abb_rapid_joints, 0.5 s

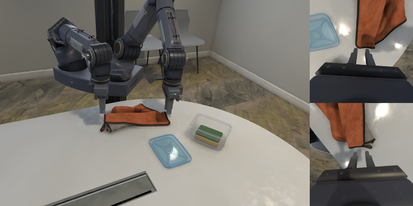R joints -46 84 23 23 -35 91 -60, 467 276 84, 0 0 -100, 89 45 0, 24. L joints 49 16 9 96 -21 57 -94, 346 511 70, 0 0 -100, -89 -45 0, 24. Torso joints 447. Camera 1136 664 605, -82 -22 -54, -31 95 8
T_ROB_R: MoveAbsJ [-46.0,83.9,22.9,23.1,-34.7,91.3,-60.2], vmax, fine, tool0;
T_ROB_R: g_MoveTo 23.7;
T_ROB_L: MoveAbsJ [48.9,15.6,9.0,96.3,-20.9,56.7,-93.8], vmax, fine, tool0;
T_ROB_L: g_MoveTo 23.5;
Set_torso [447.3];

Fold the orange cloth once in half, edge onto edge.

T_ROB_R: MoveAbsJ [-45.0,87.1,21.9,25.2,-34.7,86.3,-55.9], vmax, fine, tool0;
T_ROB_L: MoveAbsJ [50.3,22.0,10.2,95.4,-23.9,51.9,-90.7], vmax, fine, tool0;
